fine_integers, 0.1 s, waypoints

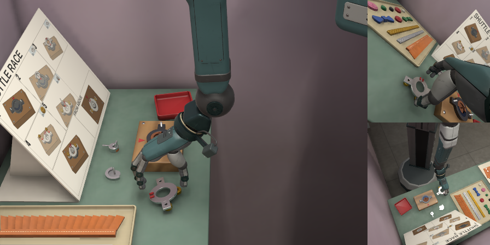R 425 301 44, 0 0 -100, 79 61 0, 73, tips 15 3 125, 24 91 126, 6 91 126. Base. Camera -212 913 861, 54 -59 -60, -75 -65 -4
42503,30137,4407,13860,28192,23,7272,1538,298,12466,2408,9055,12577,649,9085,12584,0,0,0

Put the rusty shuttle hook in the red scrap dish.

42476,30125,5086,13917,28143,-16,7314,1513,199,12464,2402,9083,12572,642,9143,12583,-2,0,-8
